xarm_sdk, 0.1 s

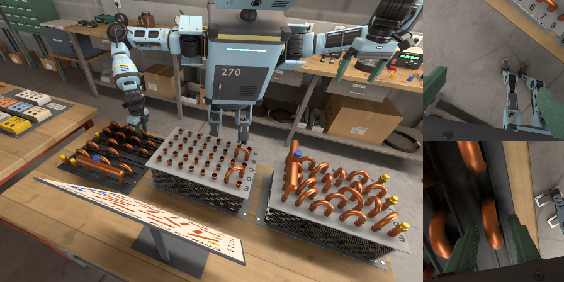R 231 -506 35, 0 0 -100, -93 37 0, 36. L 409 331 440, 0 0 -100, 0 -100 0, 110. Base. Camera 1027 -199 705, -74 6 -67, 4 100 5
right.set_servo_cartesian([230.9, -506.0, 34.6, -179.9, 0.2, -111.8])
right.set_gripper_position(282)
left.set_servo_cartesian([409.3, 331.5, 440.0, -179.8, 0.1, 0.0])
left.set_gripper_position(850)
base.move(0.0, 0.0, 0.0)

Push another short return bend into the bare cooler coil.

right.set_servo_cartesian([231.0, -506.1, 34.5, -179.8, 0.2, -111.8])
right.set_gripper_position(4)
left.set_servo_cartesian([409.3, 331.5, 439.9, -179.8, 0.1, 0.1])
base.move(-0.1, -0.1, 0.0)
